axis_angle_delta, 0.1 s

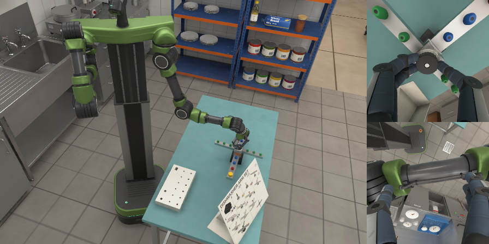R 253 -201 1658, 0 0 -100, 100 0 0, 126, tips 0 -75 146, 12 74 147, -12 74 147. L 297 699 992, -1 -2 -100, -21 98 -1, 30, tips 0 24 144, 12 -23 146, -12 -23 146. Base. Camera 1565 55 2451, -72 14 -68, 16 99 3

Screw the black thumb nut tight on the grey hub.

right position: 0.0 0.0 0.0; rotation: 0.60 -0.80 0.04 0.1
left position: 0.0 0.0 0.1; rotation: 0.04 -0.02 -1.00 24.2; gripper: 1.6; thumb: 0.0 -0.5 -0.2; index: 0.0 0.4 -0.2; middle: 0.0 0.4 -0.2
base: 0.0 0.0 0.0
